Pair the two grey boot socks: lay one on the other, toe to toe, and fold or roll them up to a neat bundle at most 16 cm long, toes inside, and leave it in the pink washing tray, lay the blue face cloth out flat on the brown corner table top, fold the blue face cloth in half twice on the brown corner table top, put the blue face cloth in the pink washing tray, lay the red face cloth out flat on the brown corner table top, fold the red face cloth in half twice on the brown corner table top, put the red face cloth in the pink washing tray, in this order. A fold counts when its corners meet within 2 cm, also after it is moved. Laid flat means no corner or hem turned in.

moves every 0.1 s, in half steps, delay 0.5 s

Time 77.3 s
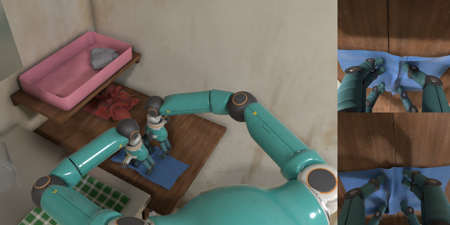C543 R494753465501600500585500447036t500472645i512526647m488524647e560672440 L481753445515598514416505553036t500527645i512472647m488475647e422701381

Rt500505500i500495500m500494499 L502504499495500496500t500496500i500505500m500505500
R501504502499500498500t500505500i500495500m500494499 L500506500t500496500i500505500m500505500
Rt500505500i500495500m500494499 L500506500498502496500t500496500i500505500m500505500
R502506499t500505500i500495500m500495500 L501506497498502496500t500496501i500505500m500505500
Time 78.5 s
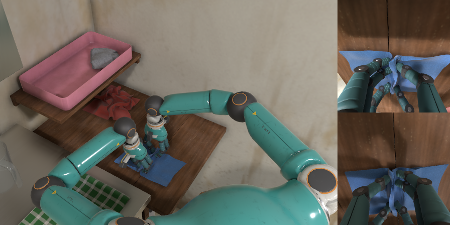C543 R494753465501600500585499447009t500484646i512512647m488508647e560672440 L481752445519597511417510555007t500513646i512486647m488491647e422701381

Ri500494500 Lt500488495i500509496m500512495
R501506502499500498500t500503499i500497499m500497499 Lt500481491i500513494m500516492
Rt500510496i500493496m500491496 Lt500479490i500515494m500518491
Rt500516494i500489494m500487494
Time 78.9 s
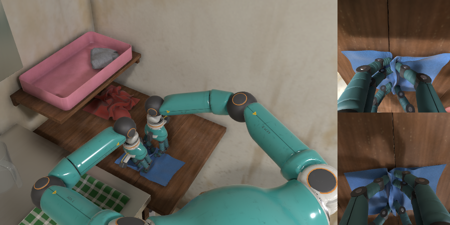C543 R494753465501600500585499447007t500482646i512507647m488504648e560672440 L481752445520597511417511555003t500511647i512489648m488494649e422701381

Rt500519492i500487493m500485493
hold
hold
hold
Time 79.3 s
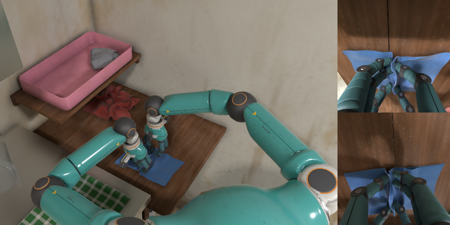C543 R494752465501600499585499447006t500481646i512505647m488503647e559672440 L481752445520597511417511555001t500510646i512490647m488494648e422701381

R498484505501500502500 L496486502499498503500
R495460507502500504500 L493464504500498504500
R492436511504500507500 L490438507504500507500
R489424513506498508500 L487424509506500508500
R477422521508498511500 L478422519508498511500
R466428530509498516500 L467430527509496516500
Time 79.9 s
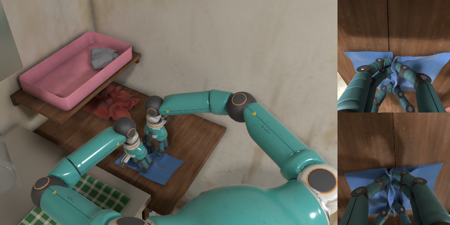C543 R494752465501600499585499448003t500483645i512504646m488501647e560671440 L481752445519598511417511554001t500510646i512490647m488495648e422700381

R463438536509498518500 L462438532509496518500
R461446537511496517500 L463446533509496518500
R462454532510496515500 L466454530509496516500
R469462526509498513500 L470462525509498513500
